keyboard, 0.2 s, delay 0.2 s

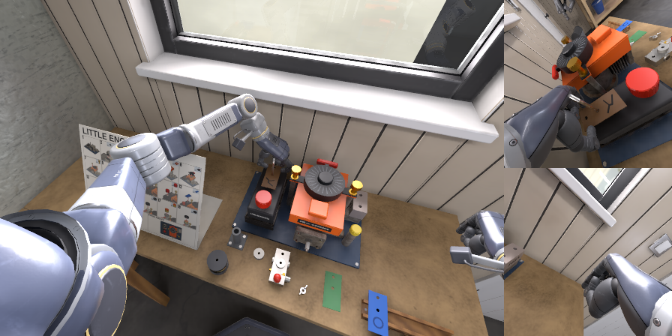R 489 501 231, 19 91 37, 39 -41 83, 0, tips 21 44 80, 17 48 125, 6 44 74, -10 40 66, -22 38 60. L 73 585 489, 0 100 0, -94 0 33, 25, tips 17 -19 107, 16 -75 108, 6 -45 63, -10 -41 57, -22 -41 52. Base. Camera 690, 0 76 65, 100 0 0

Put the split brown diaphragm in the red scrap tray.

L> r17 x15
